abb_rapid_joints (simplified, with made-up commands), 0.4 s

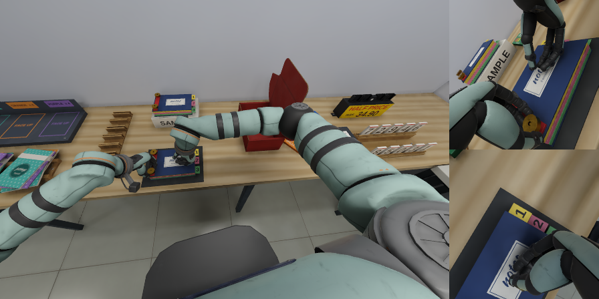R joints 78 28 -76 97 -136 85 -4, 462 63 52, 33 71 -62, -27 -56 -78, 4, tips 13 31 105, 18 48 105, 4 47 105. L joints 35 54 -39 126 64 -83 58, 434 159 50, -1 1 -100, -86 50 1, 21, tips 13 -21 105, 18 -56 106, 3 -53 106. Torso joints 231. Base. Camera 137 -19 544, 54 -17 -82, -25 -97 4
T_ROB_R: MoveAbsJ [77.8,28.2,-75.6,96.7,-135.8,84.6,-4.4], v10, fine, tool0;
T_ROB_R: g_MoveTo 4.1;
T_ROB_R: Set_thumb [12.6,30.6,104.8];
T_ROB_R: Set_index [17.8,47.7,105.1];
T_ROB_R: Set_middle [3.5,46.8,105.2];
T_ROB_L: MoveAbsJ [35.0,54.2,-39.1,126.0,63.9,-83.4,58.0], v10, fine, tool0;
T_ROB_L: g_MoveTo 21.1;
T_ROB_L: Set_thumb [13.1,-20.5,104.8];
T_ROB_L: Set_index [18.2,-55.8,105.6];
T_ROB_L: Set_middle [3.0,-52.6,105.5];
Set_torso [231.2];
Set_base [0.0,0.0,0.0];

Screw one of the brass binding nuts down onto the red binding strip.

T_ROB_R: MoveAbsJ [77.0,27.8,-76.0,96.1,-136.6,83.7,-4.2], v10, fine, tool0;
T_ROB_R: g_MoveTo 18.3;
T_ROB_R: Set_thumb [12.2,30.7,104.0];
T_ROB_R: Set_index [17.8,48.5,105.5];
T_ROB_R: Set_middle [2.5,75.7,110.2];
T_ROB_L: MoveAbsJ [43.0,57.5,-41.6,109.6,106.1,-73.8,-14.2], v200, fine, tool0;
T_ROB_L: g_MoveTo 1.5;
T_ROB_L: Set_thumb [15.3,-48.0,94.5];
T_ROB_L: Set_index [16.9,-36.2,98.5];
T_ROB_L: Set_middle [3.7,-44.7,101.0];
Set_base [-0.1,0.2,0.0];
